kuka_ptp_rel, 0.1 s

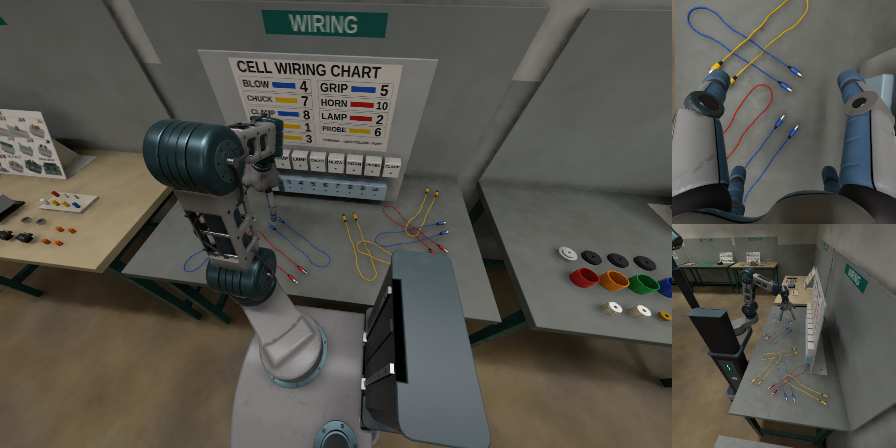R joints 44 51 2 120 -32 51 64, 282 -433 181, 33 -7 -94, -64 -75 -17, 160, tips 0 -93 158, 93 0 158, 0 93 158, -93 0 158. Torso joints 590. Base. Head -83 52. Camera -51 88 736, 7 -62 -78, -99 -12 0

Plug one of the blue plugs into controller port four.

PTP_REL {A1 0.63, A2 2.15, A3 -0.62, A4 1.63, A5 0.81, A6 -1.43, A7 3.39}
